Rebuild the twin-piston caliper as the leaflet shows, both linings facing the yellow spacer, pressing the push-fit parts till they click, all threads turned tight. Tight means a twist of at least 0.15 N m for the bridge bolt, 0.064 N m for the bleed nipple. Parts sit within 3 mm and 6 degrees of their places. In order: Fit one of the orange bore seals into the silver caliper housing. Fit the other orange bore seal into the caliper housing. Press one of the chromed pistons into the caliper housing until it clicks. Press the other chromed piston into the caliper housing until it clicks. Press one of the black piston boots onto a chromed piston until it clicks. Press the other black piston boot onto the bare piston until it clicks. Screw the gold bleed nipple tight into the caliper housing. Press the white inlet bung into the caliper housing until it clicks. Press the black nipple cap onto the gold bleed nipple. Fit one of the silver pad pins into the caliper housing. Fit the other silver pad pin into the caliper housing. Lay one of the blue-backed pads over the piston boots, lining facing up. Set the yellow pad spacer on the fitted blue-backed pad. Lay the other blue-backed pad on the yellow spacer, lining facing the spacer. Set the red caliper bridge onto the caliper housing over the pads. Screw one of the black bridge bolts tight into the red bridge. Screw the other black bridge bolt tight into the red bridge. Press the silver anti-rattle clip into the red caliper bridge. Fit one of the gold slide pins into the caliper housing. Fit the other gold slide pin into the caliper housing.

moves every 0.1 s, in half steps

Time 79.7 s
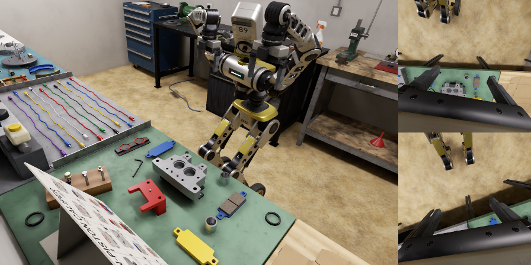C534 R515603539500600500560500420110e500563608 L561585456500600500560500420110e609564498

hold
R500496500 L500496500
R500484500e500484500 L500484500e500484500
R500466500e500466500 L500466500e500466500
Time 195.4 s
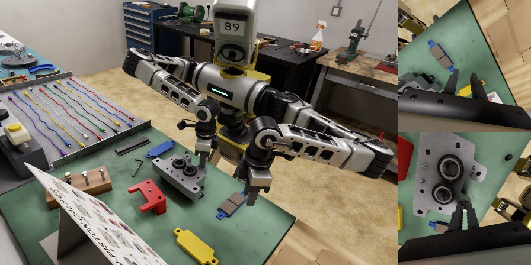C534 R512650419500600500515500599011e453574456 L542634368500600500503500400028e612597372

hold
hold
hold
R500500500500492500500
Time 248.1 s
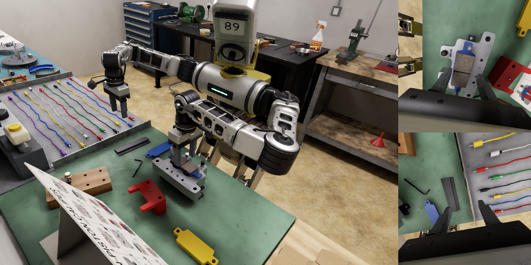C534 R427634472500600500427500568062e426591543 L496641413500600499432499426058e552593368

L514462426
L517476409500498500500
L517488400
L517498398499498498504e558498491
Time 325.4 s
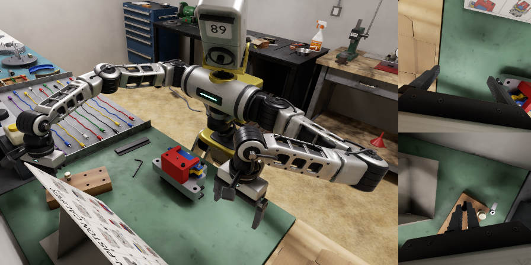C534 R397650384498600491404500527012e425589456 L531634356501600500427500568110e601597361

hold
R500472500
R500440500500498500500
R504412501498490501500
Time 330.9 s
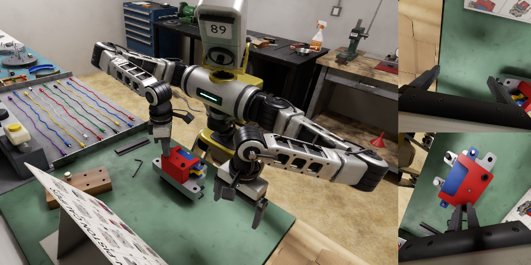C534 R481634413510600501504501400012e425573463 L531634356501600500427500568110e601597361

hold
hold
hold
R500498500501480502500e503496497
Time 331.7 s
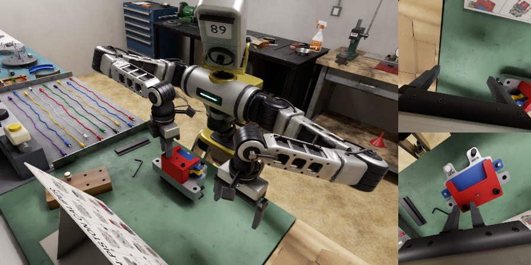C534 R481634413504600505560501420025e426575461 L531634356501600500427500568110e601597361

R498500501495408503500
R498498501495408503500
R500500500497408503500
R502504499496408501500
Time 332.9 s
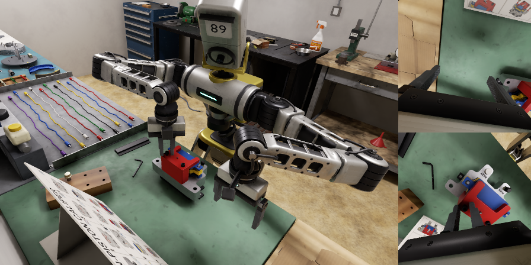C534 R481635413500600500599500517023e425581459 L531634356501600500427500568110e601596361

hold
hold
R500500500500524500500
R500500500500566500500
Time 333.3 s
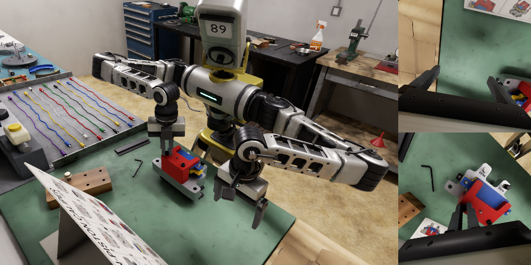C534 R481635413500600500599500510012e425580459 L531634356501600500427500568110e601596361

R500500500500598500500
R498500501500608500500e504476507
R498500501500608500500
R498500501500608500500
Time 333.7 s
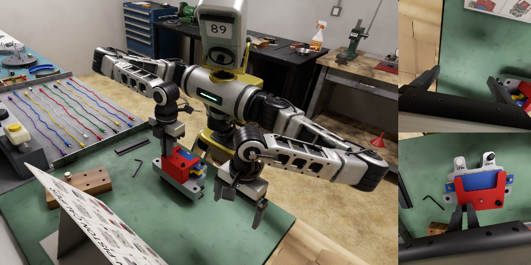C534 R481635413500600500580500439012e426576460 L531634356501600500427500568110e601596361

R498500501500608500500
R498500501500608500500e510472506
R498500501501608502500
R498500501501608502500
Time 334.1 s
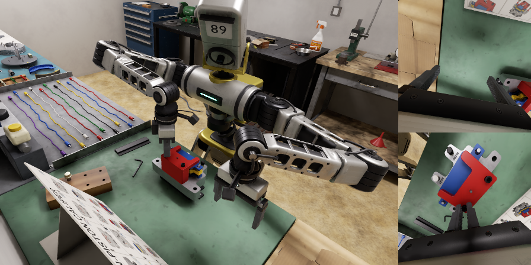C534 R481635413500600500502500400012e428571461 L531634356501600500427500568110e601597361

R498500501500608500500
R498500501500608500500e512472505
R498500501501608502500
R498500501501608502500
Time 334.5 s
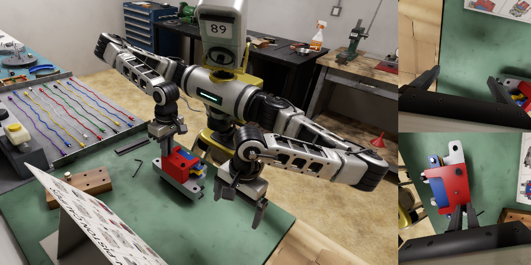C534 R481635413500600500430500429012e430566462 L531634356500600500427500568110e601596361

R498500501501608502500e518468506
R498500501500608500500
R498500501500608500500
R498500501501608502500e524464506
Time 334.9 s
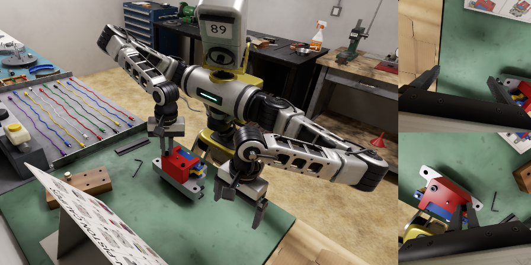C534 R481635413500600500400500501012e433560464 L531634356501600500427500568110e601597361

R498500501501608502500
R498500501501608502500
R498500501500608500500
R498500501500608500500e535462507
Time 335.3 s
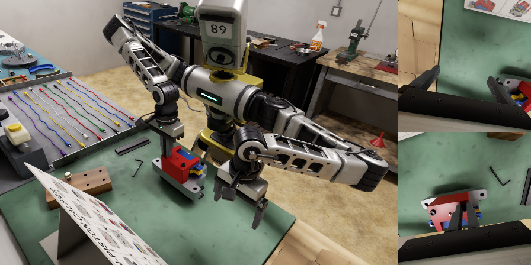C534 R481635413500600500431501572012e438552465 L531634356501600500427500568110e601596361

R500498500501608502500
R500498500501608502500
R500498500500608500500
R500498500500608500500
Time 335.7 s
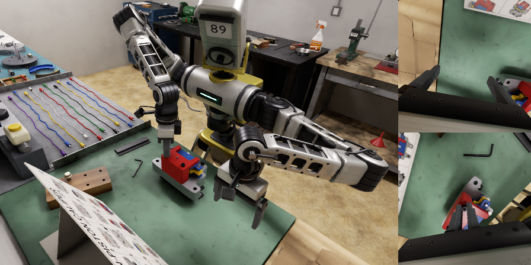C534 R481635413500600500504500600012e447545466 L531634356501600500427500568110e601596361

R498498501500584500500
R498498501500542500500
hold
hold
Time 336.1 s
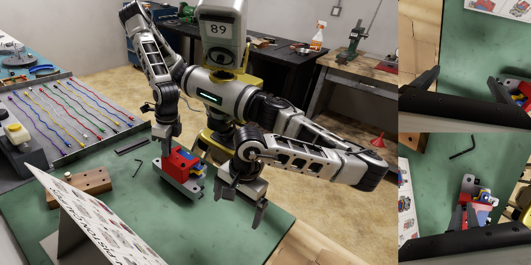C534 R481635413500600500532500595012e451541467 L531634356501600500427500568110e601596361

R500498500500500500510
hold
R500500500500492500500
R500500500500452500500
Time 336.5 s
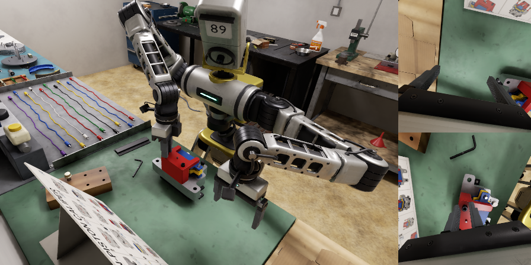C534 R481635413500600500527500596022e451541467 L531634356501600500427500568110e601596361

R500500500500412500500
R500500500500392500500
R500502500500388500500
R500500500500388500500
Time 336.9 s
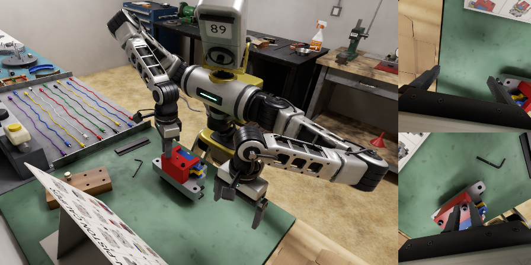C534 R481635413500600500450500587022e443548466 L531634356501600500427500568110e601596361

R500500500500390500500
R500500500500390500500
R500500500500388500500e476530494
R500500500500388500500
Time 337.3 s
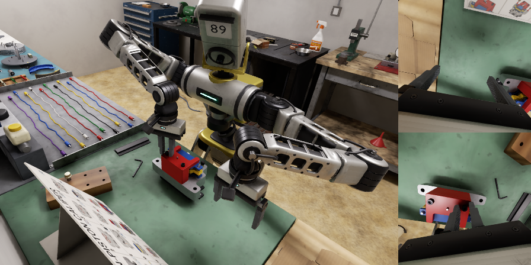C534 R481635413500600500403500522022e436556464 L531634356501600500427500568110e601596361

R500500500500390500500
R500502500500390500500
R500502500500388500500
R500500500500388500500e486526495
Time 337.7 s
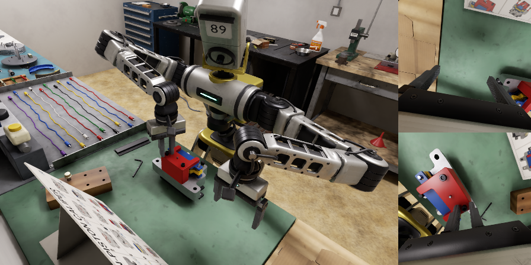C534 R481635413500600500412500453022e431563462 L531634356501600500427500568110e601596361

R500500500500388500500
R501500502500390500500
R500500500500390500500
R500500500500388500500e490524494
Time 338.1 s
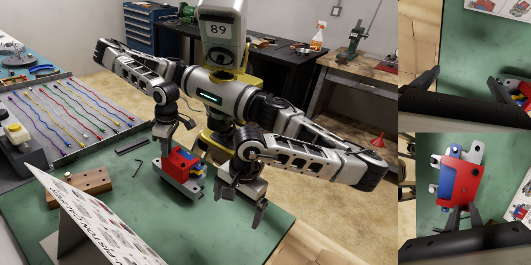C534 R481635413500600500475500403022e428569461 L531634356501600500427500568110e601597361

R500500500500388500500
R500500500500388500500
R500500500500388500500
R500500500500388500500e495520495
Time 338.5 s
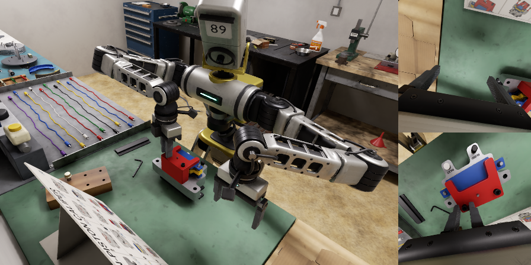C534 R481635413500600500563500422022e426575460 L531634356501600500427500568110e601596361

R500500500500390500500
R500500500500390500500
R500502500500396500500
R500500500500434500500
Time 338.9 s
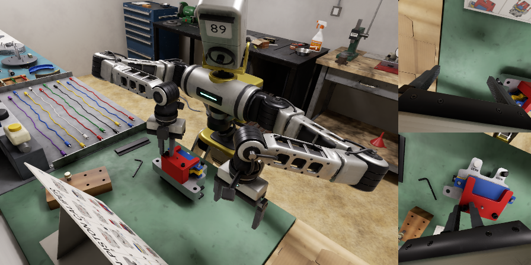C534 R481635413500600500599500487022e425580459 L531634356501600500427500568110e601596361

R500500500500476500500
hold
hold
R500500500500500500485
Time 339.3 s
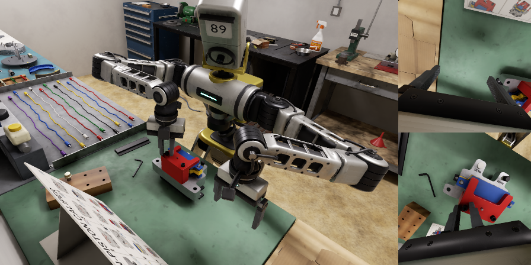C534 R481635413500600500600500491022e425580459 L531634356501600500427500568110e601596361

hold
hold
hold
R498500501501508502500
R498500501501546502500e503484503
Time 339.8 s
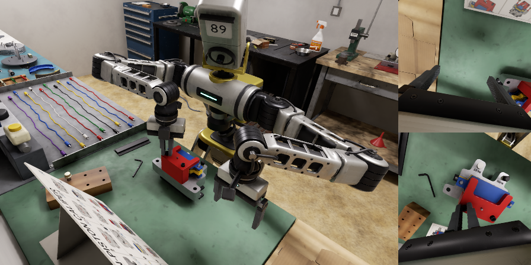C534 R481635413500600500600500491012e425580459 L531634356501600500427500568110e601596361

R498500501500586500500
R498500501500606500500
R498500501500610500500e507474504
R498500501500612500500
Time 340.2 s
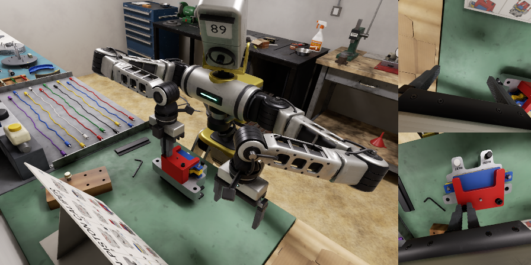C534 R481635413500600500569500428012e426576460 L531634356501600500427500568110e601596361

R498500501500612500500
R498500501500612500500
R498500501500612500500e512470505
R498498501500612500500
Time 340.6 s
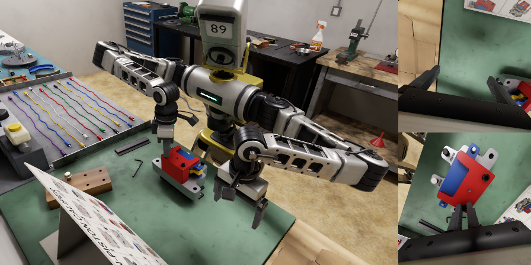C534 R481635413500600500504500400012e428571461 L531634356501600500427500568110e601596361

R498498501500612500500
R498498501500612500500
R498498501501610502500e518466506
R498498501502610501500
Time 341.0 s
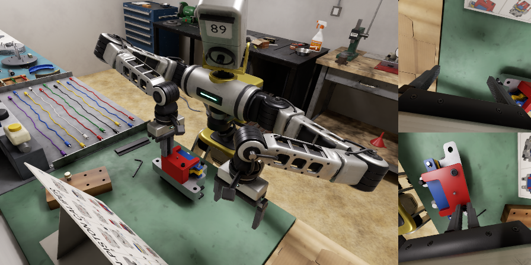C534 R481635413500600500423500436012e430565462 L531634356501600500427500568110e601596361

R498498501500612500500
R498498501500612500500
R498498501500612500500e524462506
R498498501501612502500
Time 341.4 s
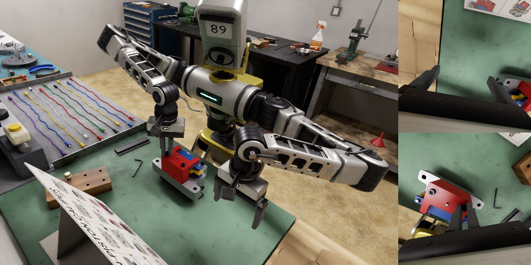C534 R481635413501600500401501512012e434558464 L531634356501600500427500568110e601596361

R498498501501610502500
R498498501500610500500
R498498501501610502500
R498498501501612502500e539462506
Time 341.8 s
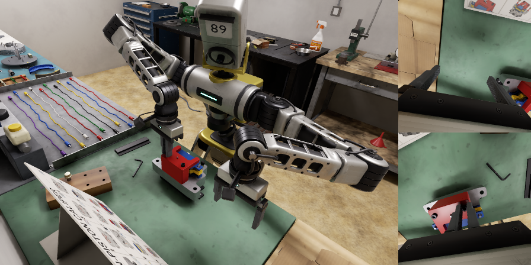C534 R481635413500600500441500581012e440551465 L531634356501600500427500568110e601596361

R500498500500612500500
R500498500500610500500
R498498501500610500500
R498498501501610502500
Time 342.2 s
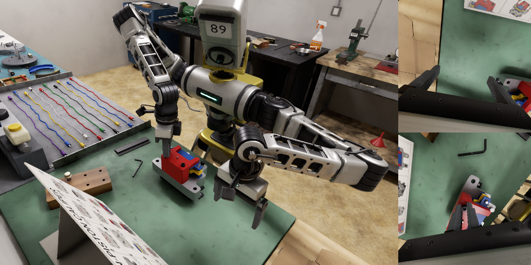C534 R481635413500600500519500598012e448544466 L531634356501600500427500568110e601596361

R498498501501602502500
R498498501500564500500
R498498501500524500500
hold
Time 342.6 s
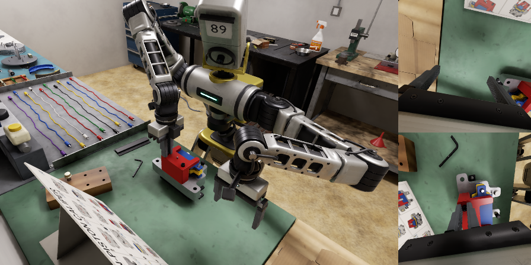C534 R481635413500600500563500578012e455540467 L531634356501600500427500568110e601596361

hold
R498498501500500500510
hold
hold
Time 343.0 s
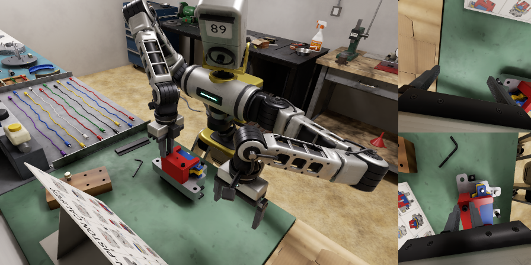C534 R481635413500600500564500577022e455539467 L531634356501600500427500568110e601596361

hold
R502500499500490500500
R502500499500454500500
R500500500500414500500
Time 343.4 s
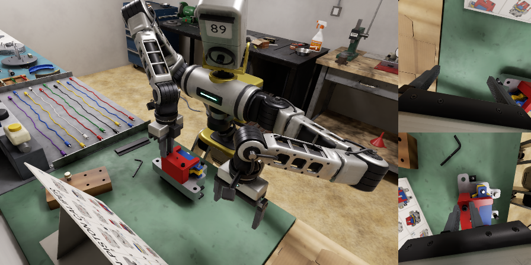C534 R481635413500600500552500585022e453541467 L531634356501600500427500568110e601596361

R500500500500394500500
R500500500500392500500
R500500500500392500500
R500500500500390500500
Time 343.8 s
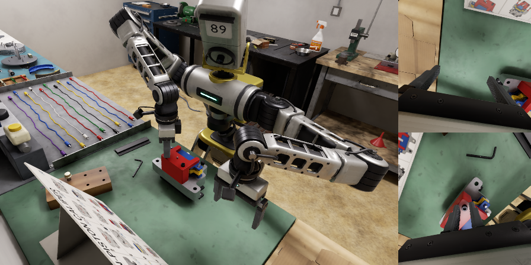C534 R481635413500600500476500597022e443548466 L531634356501600500427500568110e601596361

R500500500500390500500e471530493
R500500500500392500500
R500500500500392500500
R500500500500390500500
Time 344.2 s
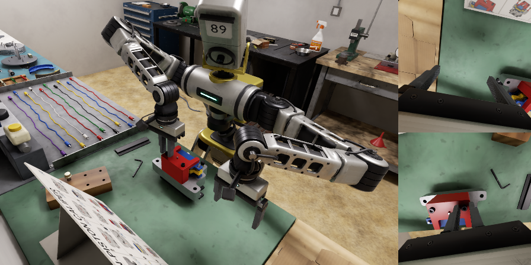C534 R481635413500600500413500550022e437555464 L531634356501600500427500568110e601596361

R500500500500390500500
R500500500500392500500
R500502500500392500500e484528494
R500502500500390500500
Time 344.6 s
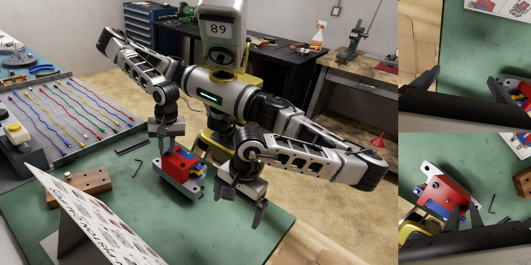C534 R481635413500600500402500481022e432562463 L531634356501600500427500568110e601596361

R500500500500390500500
R500500500499392498500
R500500500500392500500e488524495
R502500499500390500500
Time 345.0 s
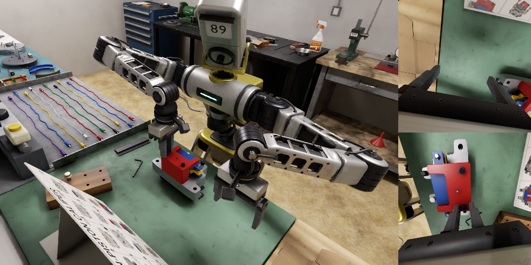C534 R481635413500600500454500411022e429568462 L531634356501600500427500568110e601596361

R502500499500390500500
R500500500500390500500
R500500500500390500500e495520495
R500500500502392499500
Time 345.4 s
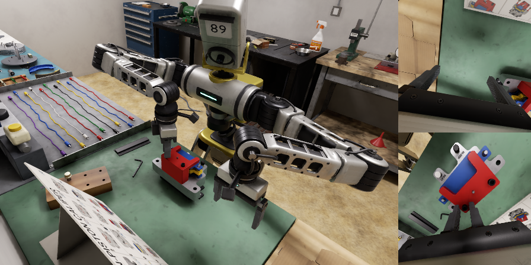C534 R481635413500600500534500406022e427574460 L531634356501600500427500568110e601596361

R500500500500392500500
R500502500500390500500
R500500500500390500500e495518497
R500500500500398500500
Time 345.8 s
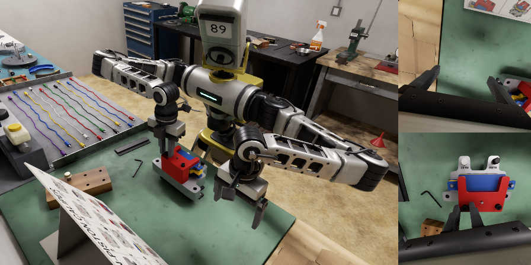C534 R481635413500600500591500459022e426578459 L531634356501600500427500568110e601596361

R500500500500436500500
R500500500500476500500
hold
hold
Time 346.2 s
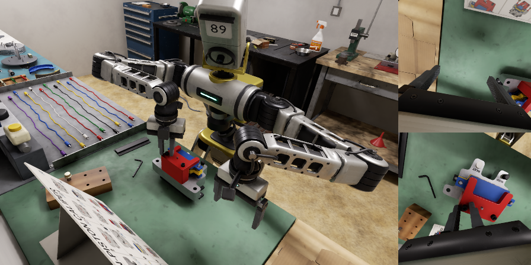C534 R481635413500600500599500487022e425580459 L531634356501600500427500568110e601596361

R500500500500502500484
hold
R500500500500500500500
hold
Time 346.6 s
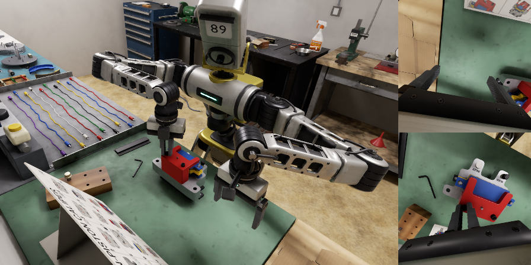C534 R481635413500600500599500487012e425580459 L531634356501600500427500568110e601596361

R498500501500508500500
R498500501500546500500
R498500501500586500500
R498500501500606500500e505476505
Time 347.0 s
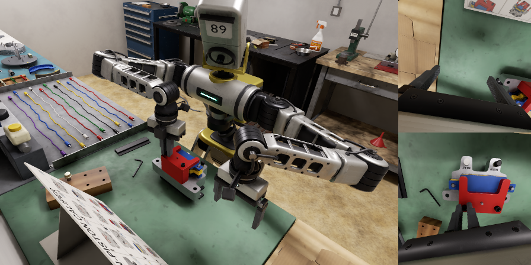C534 R481635413500600500590500456012e425579459 L531634356501600500427500568110e601596361

R498500501500610500500
R498500501500610500500
R498500501500610500500e509474504
R498500501500612500500
